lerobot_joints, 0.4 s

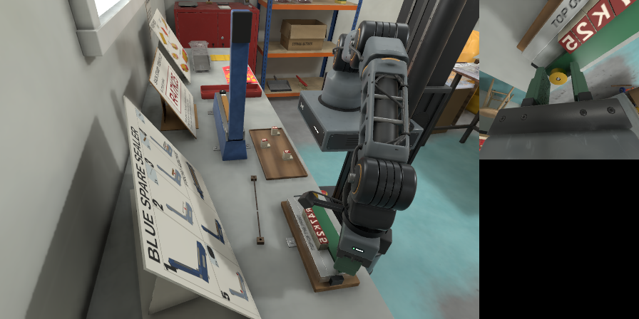R joints -70 66 50 0 63 -80, 269 583 59, 0 1 -100, -49 -87 -1, 34. Torso joints 483. Base. Camera 514 857 511, -9 -79 -61, -100 9 3
{"j1.pos": -70.2, "j2.pos": 65.8, "j3.pos": 50.4, "j4.pos": 0.3, "j5.pos": 63.4, "j6.pos": -80.4, "grip.pos": 36, "t1.pos": 482.8, "forward.pos": 0.0, "left.pos": 0.0, "turn_left.pos": 0.0}

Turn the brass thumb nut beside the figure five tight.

{"j1.pos": -70.2, "j2.pos": 66.1, "j3.pos": 49.6, "j4.pos": 0.1, "j5.pos": 64.1, "j6.pos": -132.2, "grip.pos": 36, "t1.pos": 482.8, "forward.pos": 0.0, "left.pos": 0.0, "turn_left.pos": 0.0}
